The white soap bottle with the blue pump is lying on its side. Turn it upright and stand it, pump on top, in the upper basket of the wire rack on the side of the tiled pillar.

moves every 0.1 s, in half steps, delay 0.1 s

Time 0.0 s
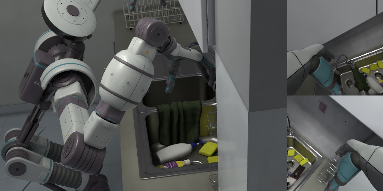C530 R526685587500600500596500528119t521486652i530630654m506630655e437715541 L494659726500600500404500473119t521514652i530370654m506370654e447646824

hold
R494510506501498499500t500503501i500497501m500496500
R488524516503492494500t500507501i500493501m500493500
R477548527505486489500t500510501i500490501m500490500e430528483
R467570540510478484500t500503501i500498500m500498500e403538483
R463590548512472481500t500511502i500493501m500495500e379542485
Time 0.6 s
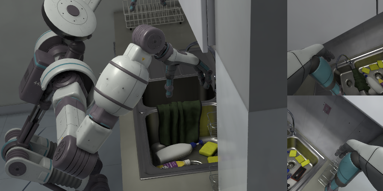C530 R524691591506600502594494534106t521495653i530620655m506622654e430717539 L494659726500600500404500473119t521514652i530370654m506370654e447646824

R464600552514468480500t500501500i500499500m500498500
R470604554515466481500t500501499i500497499m500496500
R476604557517464483500t500498498i500500499m500498500
R480604558515464484500t500509501i500494501m500495500e422544506
R483604558515464484500t501525502i500484502m500490500e437538509
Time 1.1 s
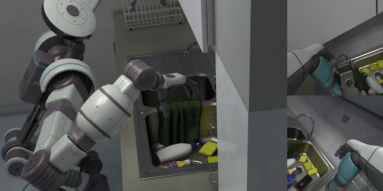C530 R517716606519597516578475557100t522498653i530618655m506618654e403728538 L494659726500600500404500473119t521514652i530370654m506370654e447646824

R484602560514462486500t500499500i500501500m500501500e456538508
R487602563512460487500m500503500e479536508
R490602565508460488500m500505500e493530504
R492600570505460491500e510522501
R493598571504462493500e530514501
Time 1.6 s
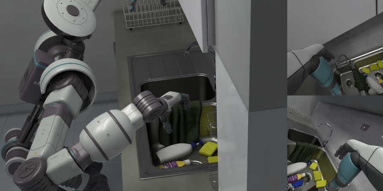C530 R513741622522592532552462577097t521499654i530617655m506617655e394737539 L494659726500600500404500473119t521514652i530370654m506370654e447645824

R496594574501460493500e547506497
R499592576497460494500e559490493
R499590579496460496500e575484494
R499588582493462496500e590476498
R501584583490462496500e605464500
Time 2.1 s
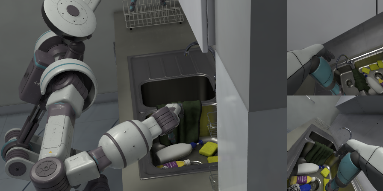C530 R512765642514592537520461590099t521498653i530618655m506617655e406737538 L494659726500600500404500473119t521514652i530370654m506370654e447646824

R501582586486462498500e623452507
R502580588484462499500
R502576590482464499500
R502576590479464499500
R501576592476466499500
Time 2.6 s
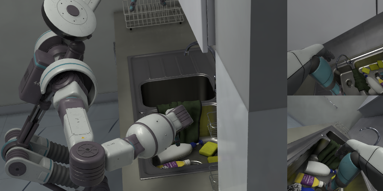C530 R512786664505596527489473596099t521498653i530618655m506617655e438726541 L494659726500600500404500473119t521514652i530370654m506370654e447645824

R501578592476468499500
R499578591476470499500e658462590
R499582588476472499500
R500584578479478499500
R500584566484482499500
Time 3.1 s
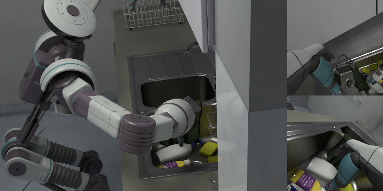C530 R512807686500600507462494592099t521498653i530618655m506617655e479714561 L494659726500600500404500473119t521514652i530370654m506370654e447646824

R500572547490490499500
R498554526496496499500
R499530510499498499500
hold
hold
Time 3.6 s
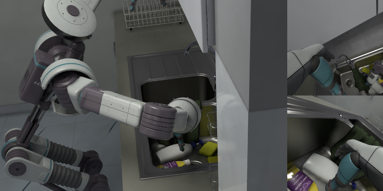C530 R512822694500600500456500590099t521498653i530618655m506617655e497714578 L494659726500600500404500473119t521514652i530370654m506370654e447646824

R500498500
hold
R500500500
R499512501501502499500
R494530503
R493544504500502500500
R494550503
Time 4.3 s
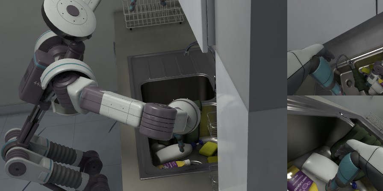C530 R511824694500600500457500590099t521498653i530618655m506617655e498715578 L494659726500600500404500473119t521514652i530370654m506370654e447646824

R499548501
R499544499
R500536500
R499532501
R500520500
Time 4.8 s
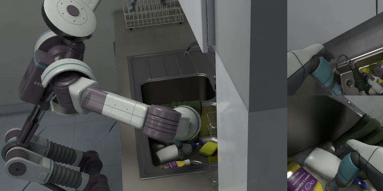C530 R511835695500600500457500590099t521498653i530618655m506617655e501720582 L494659726500600500404500473119t521514652i530370654m506370654e447646824

hold
hold
R500500500
hold
Rm500499500
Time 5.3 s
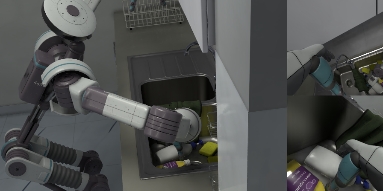C530 R511838695500600500457500590099t521498653i530618655m506617655e501721582 L494659726500600500404500473119t521514652i530370654m506370654e447646824

R500504500t500504500i500496500m500495500
R500508500
R500512500t500504500i500496500m500495500
R500512500t500503500i500496500m500495500
Rt500503500i500496500m500495500
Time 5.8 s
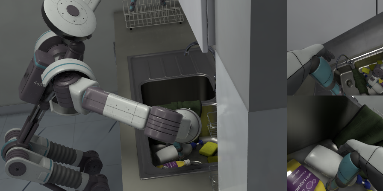C530 R511840695500600500457500590090t522502654i530614655m506612655e502722583 L494659726500600500404500473119t521514652i530370654m506370654e447646824

R501500499t500503500i500496500m500495501
Rt500503500i500496500m500495501
Rt500503500i500496500m500495500
R500500500t500504500i500501500m500495500
Rm500495500
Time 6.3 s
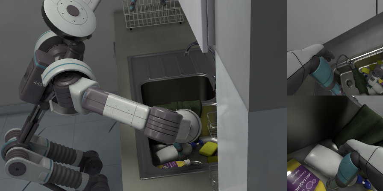C530 R511840695500600501457499590081t522507654i530609655m506607655e502722583 L494659726500600500404500473119t521514652i530370654m506370654e447646824

Rt500504500m500499500
Rt500499500
Rt500509500i500493500m500496499
Rt501520499i500486500m500492499
Rt501530496i500480499m500488498
Rt501530496i500481499m500488498
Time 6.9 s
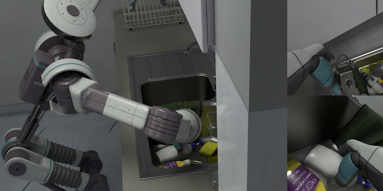C530 R511840695500600500457500590073t522512653i530607655m506604654e502722583 L494659726500600500404500473119t521514652i530370654m506370654e447646824

Rt501530496i499480498m500487498
Rm500486498
R500498500
R500484497499504499500
R501464493499510499500
R507432487497516494500
R512408481494522492500
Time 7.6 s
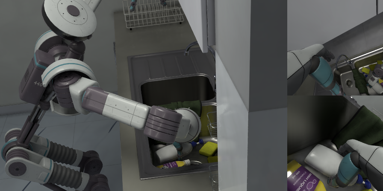C530 R511837694501600500460500592071t522514653i529607654m505604654e500720581 L494659726500600500404500473119t521514652i530370654m506370654e447646824

R521392478491524489500
R522390477488526486500
R528392474485526483500e457438467
R530394474484526482500e457448467
R533396471484524479500
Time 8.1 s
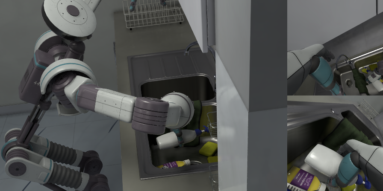C530 R516812688511599491481511598071t522514653i529607654m505604654e490703572 L494659726500600500404500473119t521514652i530370654m506370654e447646824

R533396471481524476500
R537398469480524475500
R537400469480524475500
R537404467480524475500e479466491
R534404464480524475500
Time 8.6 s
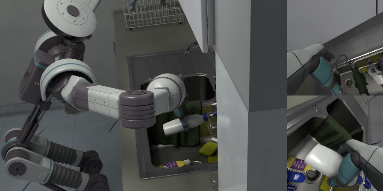C530 R526787679526593473505527596071t522514653i529607654m505604654e481692566 L494659726500600500404500473119t521514652i530370654m506370654e447646824

R534408461480522475500
R534408461480522472500
R534410458480522472500
R533412457480520472500
R531414453480520472500e489474503
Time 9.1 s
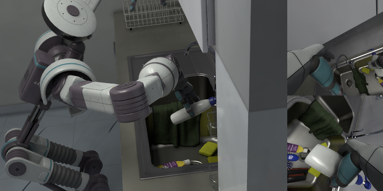C530 R535763669539579452532537587071t522514653i529607654m505604654e476684565 L494659726500600500404500473119t521514652i530370654m506370654e447646824

R530416451480520472500
R528416447481520471500
R528416444479520469500
R524418440479520469500
R522420436479518469500
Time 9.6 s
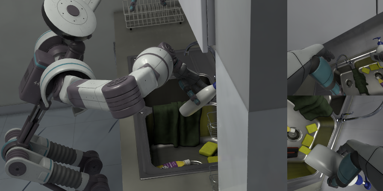C530 R543742655546560434555538574071t522514653i529607654m505604654e472679564 L494659726500600500404500473119t521514652i530370654m506370654e447646824

R518420432482518469500e475510479
R517422427484518468500e474520475
R512422423484518468500
R509422421482516466500
R505424419484516468500
